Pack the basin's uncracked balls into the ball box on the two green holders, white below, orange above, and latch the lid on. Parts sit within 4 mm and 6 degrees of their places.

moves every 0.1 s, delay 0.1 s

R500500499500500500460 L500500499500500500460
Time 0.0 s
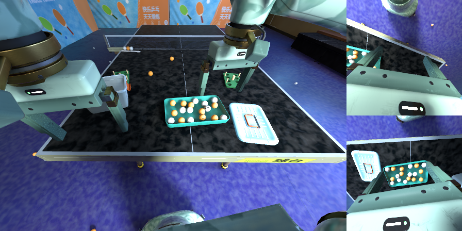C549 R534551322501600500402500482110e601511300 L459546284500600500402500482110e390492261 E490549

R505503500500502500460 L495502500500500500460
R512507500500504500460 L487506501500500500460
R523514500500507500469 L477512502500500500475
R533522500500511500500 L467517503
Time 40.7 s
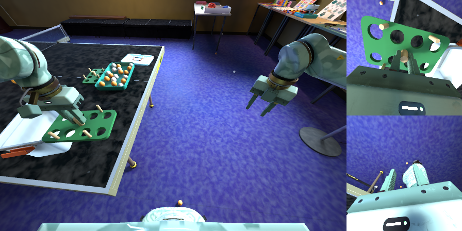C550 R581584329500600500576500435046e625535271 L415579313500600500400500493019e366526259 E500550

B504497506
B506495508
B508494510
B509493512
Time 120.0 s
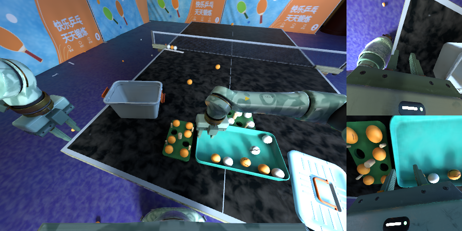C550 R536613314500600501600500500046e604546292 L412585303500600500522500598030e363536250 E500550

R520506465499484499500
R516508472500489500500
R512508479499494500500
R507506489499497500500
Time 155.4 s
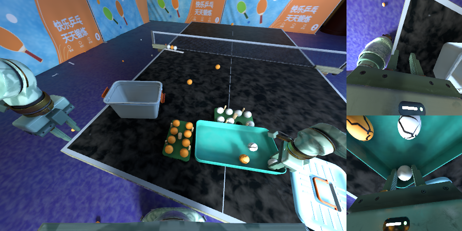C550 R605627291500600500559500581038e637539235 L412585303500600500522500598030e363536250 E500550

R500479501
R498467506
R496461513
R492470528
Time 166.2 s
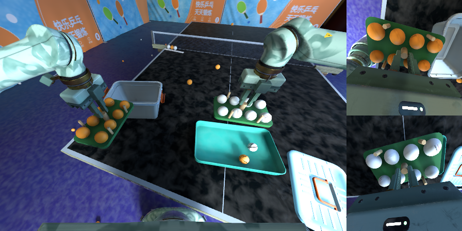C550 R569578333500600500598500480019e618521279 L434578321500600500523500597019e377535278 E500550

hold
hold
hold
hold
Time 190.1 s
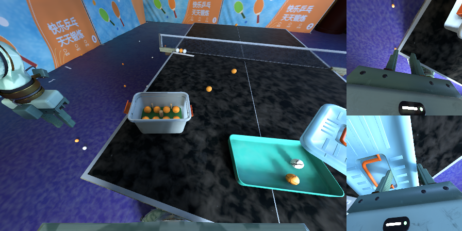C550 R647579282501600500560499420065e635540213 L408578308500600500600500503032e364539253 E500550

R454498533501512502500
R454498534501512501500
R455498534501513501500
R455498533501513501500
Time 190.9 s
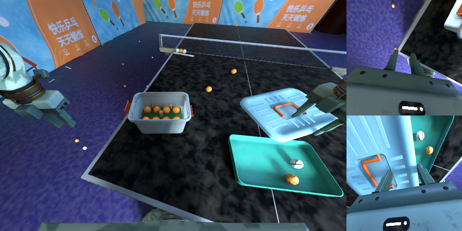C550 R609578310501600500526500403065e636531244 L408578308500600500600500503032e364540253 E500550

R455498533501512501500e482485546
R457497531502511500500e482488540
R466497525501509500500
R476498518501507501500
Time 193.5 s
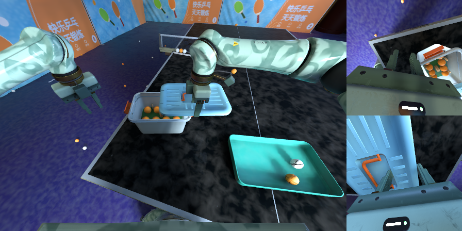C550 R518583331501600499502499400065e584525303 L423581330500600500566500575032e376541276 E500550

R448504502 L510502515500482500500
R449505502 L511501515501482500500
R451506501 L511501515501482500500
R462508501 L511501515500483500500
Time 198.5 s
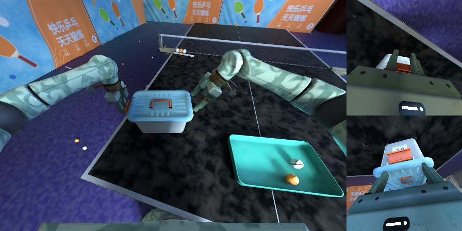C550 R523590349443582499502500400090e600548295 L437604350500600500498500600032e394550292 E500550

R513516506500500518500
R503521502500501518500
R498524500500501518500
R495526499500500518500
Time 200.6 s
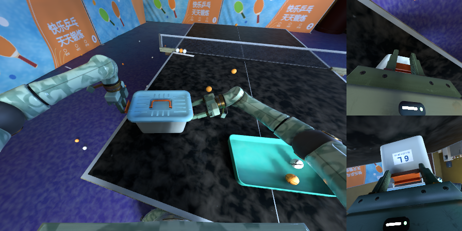C550 R521608351410544498502500400075e598572286 L437604350500600500498500600032e394550292 E500550

R504498500500500484500
R505497500500500481500
R505497500500500481500
R505496499500500481500
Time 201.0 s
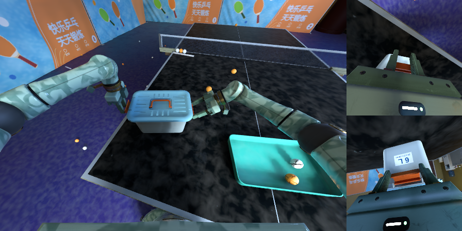C550 R522608351420560498502500400075e600566288 L437604350500600500498500600032e394550292 E500550

R504496499500500481500
R504496499500500481500
R504495499500499481500
R503495500500499481500
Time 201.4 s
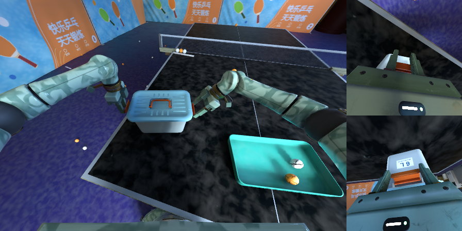C550 R524607351441581499501500400075e599557293 L437604350500600500498500600032e394550292 E500550

R503495499500499482500
R503495499500499482500
R502495499500499481500
R502495499500499481500
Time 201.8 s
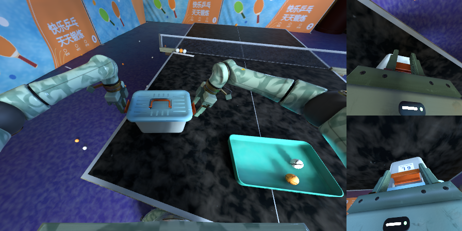C550 R526605351467594500501500400075e593547298 L437604350500600500498500600032e394550292 E500550

R501495499500500481500
R501495499500500481500
R501495499500499481500
R501495499500499481500
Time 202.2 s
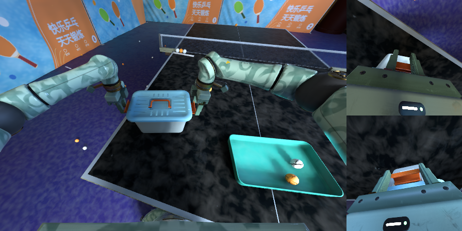C550 R527602351495600500501500400075e583538303 L437604350500600500498500600032e394550292 E500550

R500496499500499480500
R499496499500499480500
R499496499500500481500
R499497499500500481500
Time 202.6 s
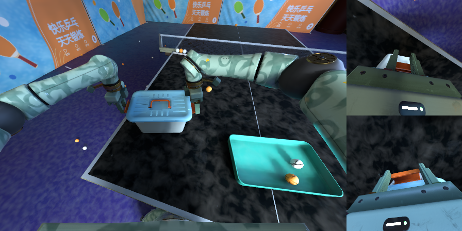C550 R527600351524597501502500400075e569531307 L437604350500600500498500600032e394550292 E500550

R498497499500499481500
R498498499500499485500
R498501499500499489511
R499502499500499494500
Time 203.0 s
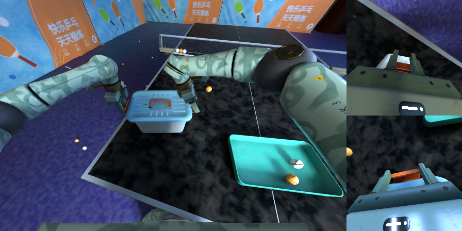C550 R527597351549587501501500400075e554528307 L437604350500600500498500600032e394550292 E500550

R500501499
R504501499500500504500
R508504499500500510500
R511505500499500515500
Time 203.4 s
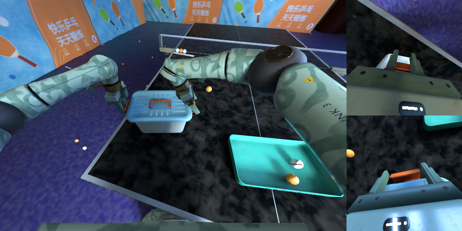C550 R528598351552585501502500400086e552528307 L437604350500600500498500600032e394550292 E500550

R511505500499500517500
R509505500500500517500
R506505499500500517460
R501505499500500517460
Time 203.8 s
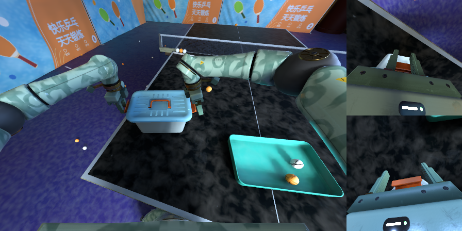C550 R532601351531595501502500400086e569530306 L437604350500600500498500600032e394550292 E500550

R497505500500500516462
R495505500500500515500
R495504500500500514500 L501499499
R494499499 L503497499
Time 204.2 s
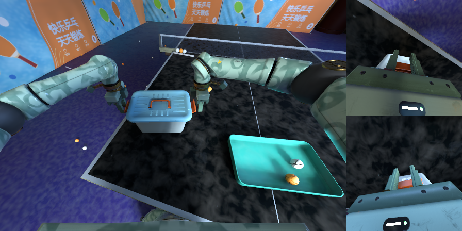C550 R531603351508600500502500400030e581535304 L437604350500600500498500600032e394550292 E500550

R493495499500500503500 L506494499
R492492499 L506491500
R494490499 L506489500
R492490499 L509490500
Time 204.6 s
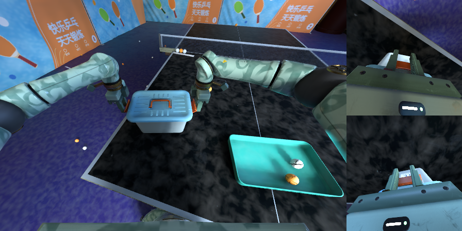C550 R529602351500600500502500400030e583536304 L438602350499600500498500600032e395549293 E500550

R491492499 L509492499
R490493499 L509494500
R489494499 L511494500
R487495499 L514494499
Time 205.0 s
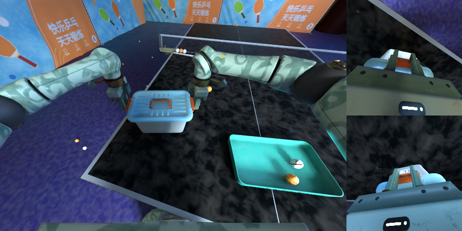C550 R526598351500600500502500400030e581534304 L441598350499600500498500600032e396547294 E500550

R487497499 L514496499
R489497499 L512497499
L512497499
hold
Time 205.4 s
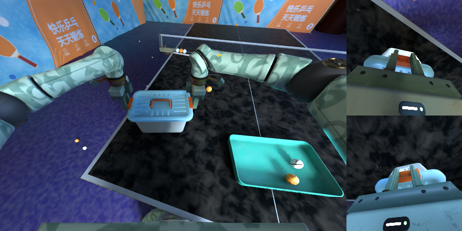C550 R524597351501600500501500400030e578534305 L443598350497600500498500600032e398546295 E500550

hold
R498497498 L504497498
R506495498500500502540 L496495498500500497538
R512488499 L489488498
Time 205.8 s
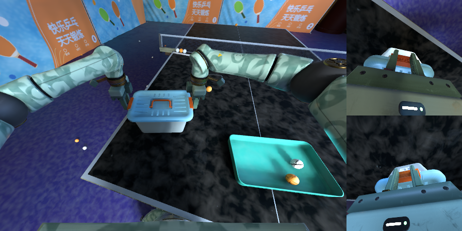C550 R524597351501600500502500400031e579533305 L443597350499600499498500600033e397546295 E500550

R515480499 L485479499
R511467499 L488466499
R507456500 L492457500
R504460499 L496461499
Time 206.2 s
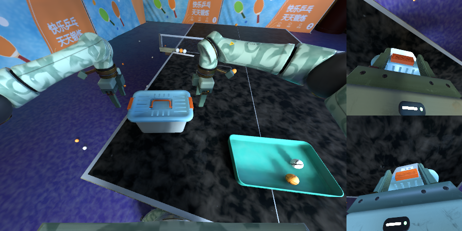C550 R529586351500600500502500400070e583529303 L438586350500600500498500600070e394541293 E500550

R503471499 L497472499
R502485500 L499485500500500500500
L500495500
hold
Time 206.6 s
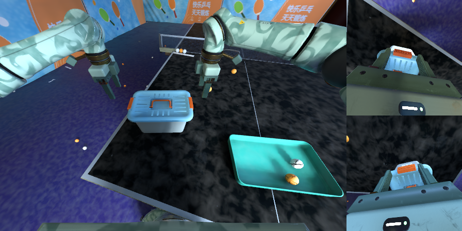C550 R530576351500600500502500400070e584521302 L437576350500600500498500600070e393534293 E500550

hold
hold
hold
hold
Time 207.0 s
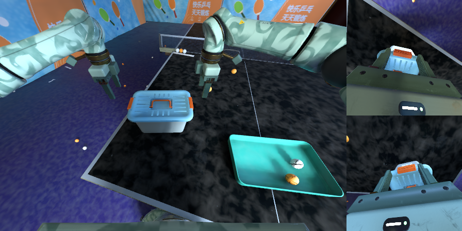C550 R530576351500600500502500400070e584521302 L437576350500600500498500600070e393534293 E500550

hold
L500499499
hold
hold
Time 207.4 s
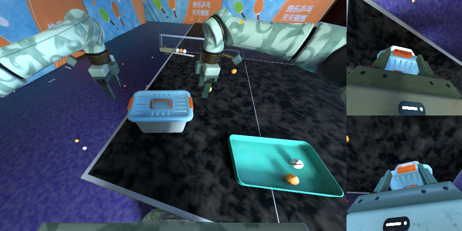C550 R530576351500600500502500400070e584521302 L437576350500600500498500600070e393534293 E500550

done
